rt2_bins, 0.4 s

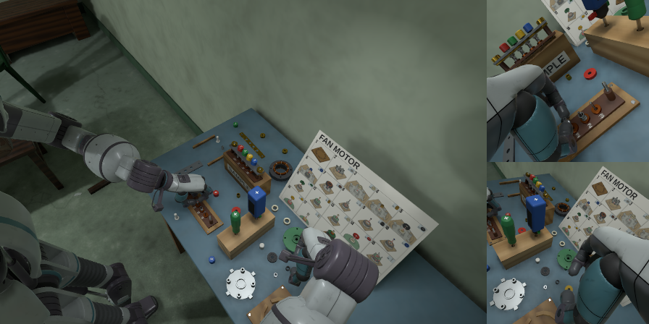R 535 -384 228, -30 7 -95, 76 62 -20, 15, tips 24 33 133, 26 83 135, 8 54 93. L 451 31 36, 6 0 -100, -99 11 -6, 0, tips 24 -44 133, 27 -71 135, 9 -54 87. Base. Camera 286 -554 999, 32 53 -79, 84 -55 -2

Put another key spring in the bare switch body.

0 128 128 128 128 128 128 222 128 128 128 128 128 128 128 128 128 128 128 120 128 128 128 254 128 128 128 128 128 128 128 128 128 128 128 128
